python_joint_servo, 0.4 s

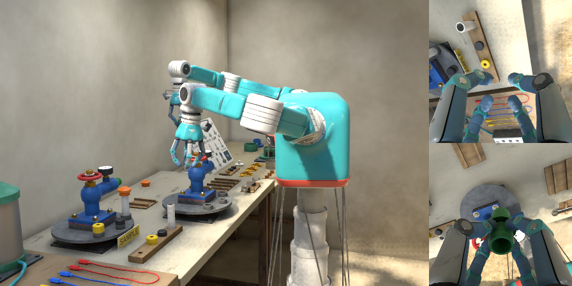R joints 104 28 -67 65 -79 103 48, 509 -54 335, 0 1 -100, -98 -22 0, 21, tips 0 -16 123, 17 0 123, 0 19 123, -17 0 123. L joints 71 93 -53 121 -78 90 -116, 389 377 276, 13 0 -99, -94 -31 -13, 31, tips 0 22 123, 22 0 123, 0 -23 123, -23 0 123. Torso joints 450. Base. Camera 61 1744 605, 17 -97 -19, -99 -17 -2
right.servo_j([1.810, 0.495, -1.161, 1.136, -1.386, 1.806, 0.836])
right.gripper.move(0.021)
right.move_thumb(0.000, -0.016, 0.123)
right.move_index(0.017, 0.000, 0.123)
right.move_middle(0.000, 0.019, 0.123)
right.move_ring(-0.017, 0.000, 0.123)
left.servo_j([1.244, 1.629, -0.922, 2.109, -1.364, 1.570, -2.018])
left.gripper.move(0.031)
left.move_thumb(0.000, 0.022, 0.123)
left.move_index(0.022, 0.000, 0.123)
left.move_middle(0.000, -0.023, 0.123)
left.move_ring(-0.023, 0.000, 0.123)
torso.move(0.450)
base.move(0.000, 0.000, 0.000)

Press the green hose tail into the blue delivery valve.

right.servo_j([1.812, 0.494, -1.161, 1.138, -1.386, 1.807, 0.838])
right.gripper.move(0.006)
right.move_thumb(0.000, 0.013, 0.101)
right.move_index(-0.022, 0.000, 0.088)
right.move_middle(0.000, -0.022, 0.088)
right.move_ring(0.022, 0.000, 0.088)
left.servo_j([1.242, 1.635, -0.921, 2.112, -1.363, 1.567, -2.020])
base.move(0.009, 0.008, -0.194)
